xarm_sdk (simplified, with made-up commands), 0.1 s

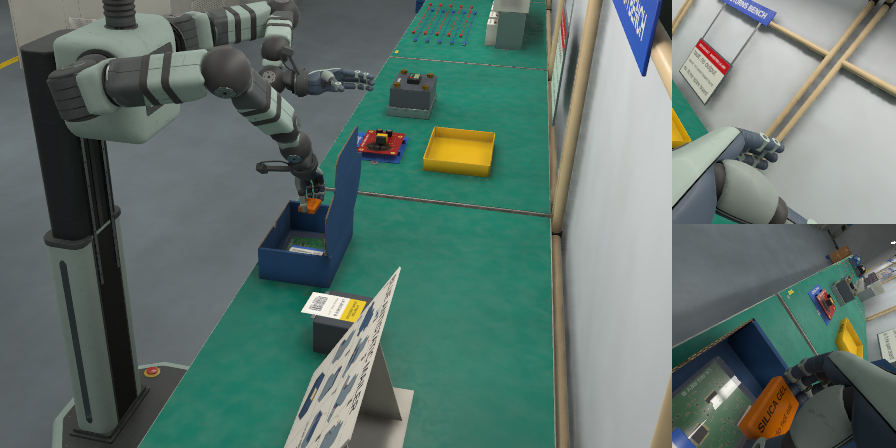R 439 90 136, 10 -4 -99, -1 100 -4, 55, tips 13 6 104, 18 74 105, 3 74 105, -10 74 102. L 524 181 406, 88 -48 0, -48 -88 -1, 81, tips 13 11 103, 18 -89 104, 3 -89 105, -10 -90 102. Base. Camera 874 -1457 940, -20 86 -47, 97 24 2
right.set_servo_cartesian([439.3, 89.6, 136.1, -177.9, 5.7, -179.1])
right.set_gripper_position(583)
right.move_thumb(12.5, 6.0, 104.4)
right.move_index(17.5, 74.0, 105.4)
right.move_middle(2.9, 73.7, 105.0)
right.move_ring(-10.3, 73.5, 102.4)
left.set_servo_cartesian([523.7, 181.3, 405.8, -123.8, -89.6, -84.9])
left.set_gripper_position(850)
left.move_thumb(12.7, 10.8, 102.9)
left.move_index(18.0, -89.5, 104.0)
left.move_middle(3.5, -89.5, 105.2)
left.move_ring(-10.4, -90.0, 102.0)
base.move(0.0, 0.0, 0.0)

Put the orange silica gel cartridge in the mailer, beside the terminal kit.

right.set_servo_cartesian([446.0, 117.5, 128.3, -180.0, 8.4, -179.3])
right.set_gripper_position(426)
right.move_thumb(13.0, 22.2, 103.3)
right.move_index(17.5, 66.1, 105.4)
right.move_middle(3.1, 68.0, 104.3)
right.move_ring(-10.8, 70.7, 102.5)
left.set_servo_cartesian([523.4, 182.1, 405.7, -126.8, -89.5, -81.9])
left.move_thumb(13.1, 10.8, 102.5)
left.move_index(18.0, -89.3, 104.0)
left.move_middle(3.3, -89.4, 104.7)
left.move_ring(-10.7, -90.1, 101.8)
base.move(0.1, 0.0, 0.0)
